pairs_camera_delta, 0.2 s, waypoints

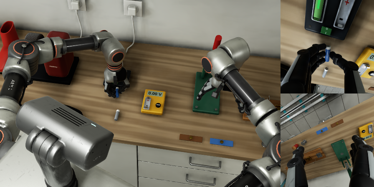R 280 25 1317, 1 63 78, -86 -39 32, 126, tips 0 -75 145, 23 74 147, 0 74 147, -23 74 147. L -99 -12 1620, 0 63 77, 100 -3 2, 8, tips 0 14 144, 23 -11 146, 0 -11 146, -23 -11 146. Camera 1285, -1 -63 -78

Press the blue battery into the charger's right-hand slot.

R: position x=+0 y=+0 z=+0 | L: position x=+13 y=-81 z=-11 rotation rx=+0.1 ry=+5.2 rz=+6.0 grip=-8 thumb thumb_x=+0 thumb_y=-20 thumb_z=-10 index index_x=+0 index_y=+11 index_z=-4 middle middle_x=+0 middle_y=+11 middle_z=-4 ring ring_x=+0 ring_y=+11 ring_z=-4
